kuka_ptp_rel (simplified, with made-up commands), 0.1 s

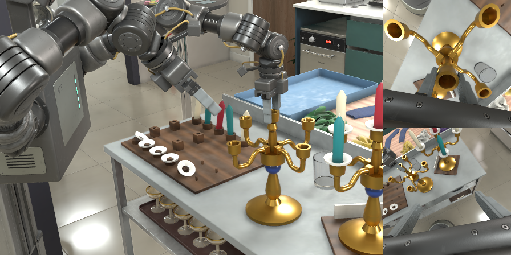R joints 146 55 -104 121 -69 18 144, 497 -277 525, 55 30 -78, 39 -92 -8, 110. L joints 115 -7 -143 48 -61 55 114, 675 117 318, 1 0 -100, 55 83 0, 39. Torso joints 921. Camera 541 -1300 889, -6 92 -39, 100 4 -7

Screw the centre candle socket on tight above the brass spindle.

R: PTP_REL {A1 0.01, A2 0.01, A3 0.01, A4 0.06, A5 0.00, A6 -0.01, A7 0.04}
L: PTP_REL {A1 0.05, A2 0.07, A3 -0.09, A4 0.17, A5 0.28, A6 0.10, A7 -11.44}
L: GRIP(32.2)
